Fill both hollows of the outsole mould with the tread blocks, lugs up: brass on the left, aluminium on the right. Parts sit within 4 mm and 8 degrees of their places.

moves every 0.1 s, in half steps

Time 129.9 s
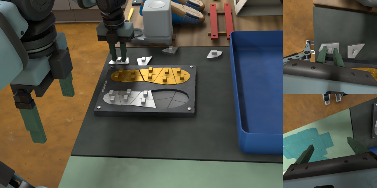C536 R454599373500600500523500597110e415567310 L465667525500600500597500475023e405600572

L500502500
hold
hold
L500500500500500500477
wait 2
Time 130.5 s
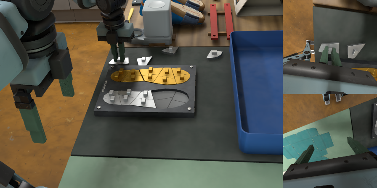C536 R454599373500600500523500597110e415567310 L466667525500600500597499475011e405600572

hold
L500484500
L500456500
L504440494500488500500
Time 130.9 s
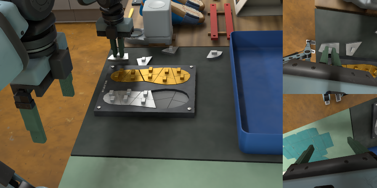C536 R454599373499600500523500597110e415567310 L466661525501600500597499476011e404599572

L513444481500468500500
L523460467500444500500
L530478456500422500500
L533490449500410500500
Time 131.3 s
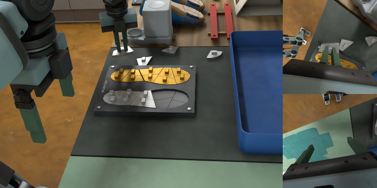C536 R454599373499600500523500597110e415567310 L471653517501600500597499522011e412598571

L535494446500406500500
L535494446500404500500
L535496448500404500500e563490475
Re497496499 L535498448500404500500e560486471
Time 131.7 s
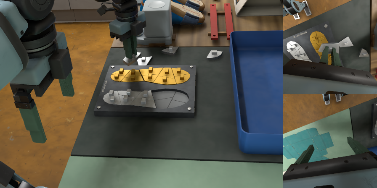C536 R454599373500600500523500597110e415566310 L478652506500600500559500581011e427597565

L535498446499404498500e561488467
L533500447499406498500e556492466
L533500447500406500500e554494465
L533502449500404500500e554490461
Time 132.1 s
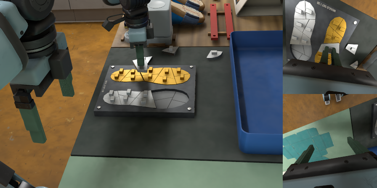C536 R454599373500600500523500597110e414566310 L485652494499600500491500600011e439595558

L535502446500404500500
L535502446499406498500
L533504447499406498500
L533506449499404498500
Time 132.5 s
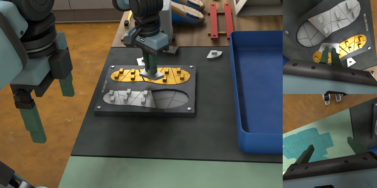C536 R454599373500600500523500597110e414566310 L493653483499600500428499570011e450594549

L535508448499404498500e543496452
L530508452500414500500e535494459
L523504463498432501500e527496466
L515512476497456499500
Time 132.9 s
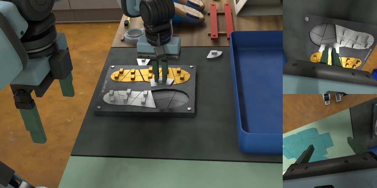C536 R454599373499600500523500597110e414566310 L499655473499600499402499519011e458593539

L507528489499480498500
L502530499
hold
L500502500
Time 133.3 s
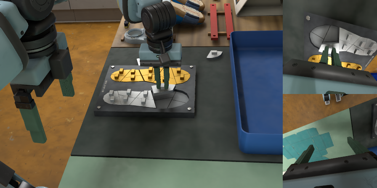C536 R454599373500600500523500597110e414567310 L499659472500600499401500514011e459595538

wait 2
L500502500
L501506502
L501508502
L500510500
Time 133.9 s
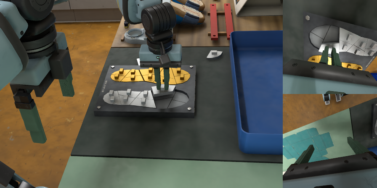C536 R454599373500600500523500597110e414567310 L499661473500600499401500514011e459595538

L498510501
L499510503
L497508503
L499508503
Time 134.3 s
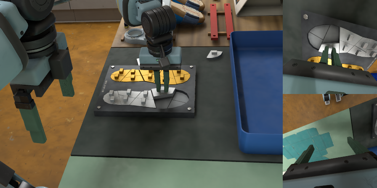C536 R454599373500600500523500597110e414567310 L499663473500600499401500514011e459596538

L500508500
L500504500
hold
hold
L500500500500500500512
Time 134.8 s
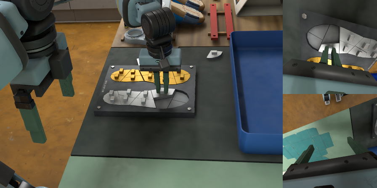C536 R454599373500600500523500597110e414567310 L499664473500600499401500514011e459597538

hold
hold
hold
L500486500
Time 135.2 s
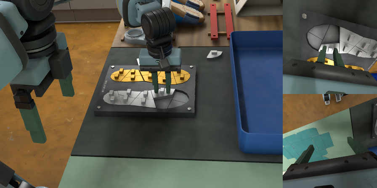C536 R454599373500600500523500597110e414567310 L499664473500600499401500514023e459597538

L500462500
L497456511
L491472530
L484488554
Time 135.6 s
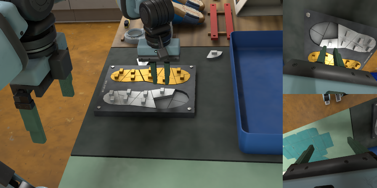C536 R454599373500600500523500597110e414567310 L498657476500600499401500514023e457595541

L479492575e453494554
L476494586
L475498589
L475506590
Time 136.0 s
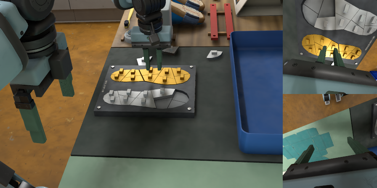C536 R454599373500600500523500597110e414567310 L493655494500600499401500514023e445595554

L477512588
L475516589
L475520589
L478524579
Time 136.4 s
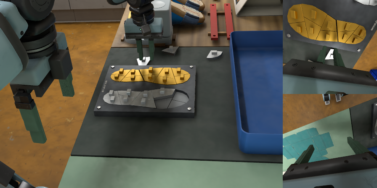C536 R454599373500600500523500597110e414567310 L488659513500600499401500514023e430597564

L483522563
L489516542
L496506518502500499500
hold
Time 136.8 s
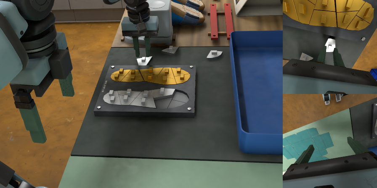C536 R454599373500600500523500597110e414567310 L486662523500600499401500514023e423598567

hold
hold
L500512500
L500522500
